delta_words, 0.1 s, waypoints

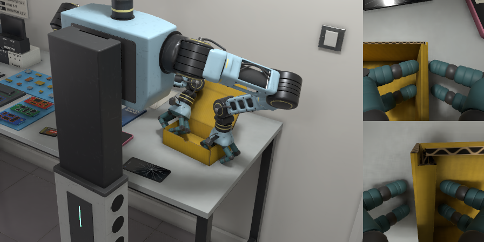R 181 989 1459, -3 100 4, -77 -5 64, 38, tips 19 -27 112, 19 27 111, -19 27 111, -19 -27 111. L -5 956 1560, -41 74 -53, -77 2 63, 9, tips 19 13 109, 19 -12 108, -19 -16 108, -19 18 109. Base. Camera 986, 2 50 87, 100 -5 0

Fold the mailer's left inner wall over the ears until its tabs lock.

R right 2 down 11 near 2 tipnear 1 tipright 1 open 9t500497501i500512506m500505504r500499500 L down 5 away 1 tipaway 0 close 9t500495495i500511493m500511493r500489493 B500500500
